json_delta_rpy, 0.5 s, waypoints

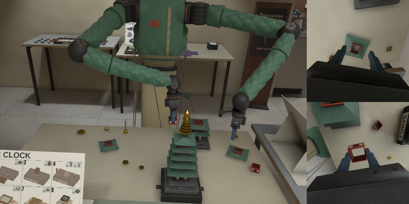R 574 85 186, 5 5 -100, 100 8 5, 45. L 617 426 120, -1 0 -100, -93 36 1, 67. Base. Camera 1816 -11 889, -90 -1 -44, -3 100 3

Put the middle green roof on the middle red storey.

{"right": {"position": {"x": -36.4, "y": 134.5, "z": 29.0}, "rotation": {"roll": 1.1, "pitch": -0.4, "yaw": -6.0}, "grip": 0.32}, "left": {"position": {"x": 14.9, "y": 35.4, "z": -60.1}, "rotation": {"roll": 0.0, "pitch": -0.4, "yaw": -3.8}}}
